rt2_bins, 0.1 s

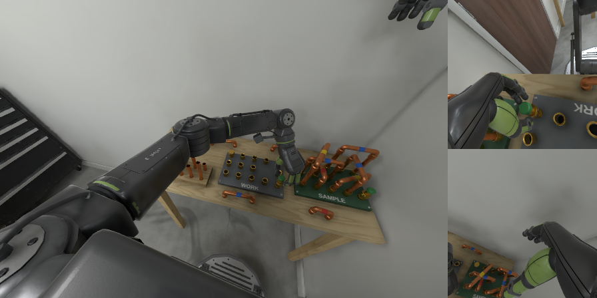R 552 -182 522, -1 0 -100, 100 -4 -1, 96, tips 15 -12 123, 21 106 124, 4 106 125, -13 107 122, -28 104 102. L 459 -87 67, 1 1 -100, 70 71 1, 31, tips 15 -23 124, 23 -70 125, 6 -70 125, -10 -40 66, -22 -40 59. Base. Camera 100 24 559, 64 22 -74, 32 -95 0

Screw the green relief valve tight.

0 128 128 128 128 128 128 0 128 128 128 128 128 128 128 128 128 128 128 128 128 128 128 128 128 128 128 127 165 172 128 128 128 128 128 128 128 128 128 128 128 128 128 128 128 128 128 128
